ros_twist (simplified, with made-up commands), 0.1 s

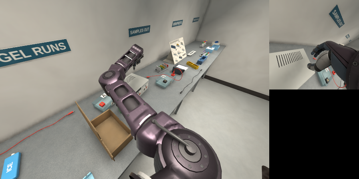R 540 -583 266, 12 -11 -99, 61 -77 16, 30, tips 13 18 104, 20 60 105, 5 61 105, -9 34 55, -18 33 50. Base. Head -50 40. Camera 106 -68 612, 49 -58 -65, -77 -64 0

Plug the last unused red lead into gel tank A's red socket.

twist: {linear: {x: 0.055, y: 0.116, z: -0.014}, angular: {x: 0.05, y: 0.36, z: 0.50}}
gripper: {position: 0.030}
thumb: {thumb_x: 0.000, thumb_y: 0.000, thumb_z: 0.000}
index: {index_x: 0.000, index_y: 0.000, index_z: 0.000}
middle: {middle_x: 0.000, middle_y: 0.000, middle_z: 0.000}
ring: {ring_x: 0.000, ring_y: 0.000, ring_z: 0.000}
little: {little_x: 0.000, little_y: 0.000, little_z: 0.000}
cmd_vel: {linear: {x: 0.000, y: 0.000}, angular: {z: 0.00}}
head: {pan: 0.00, tilt: 0.00}
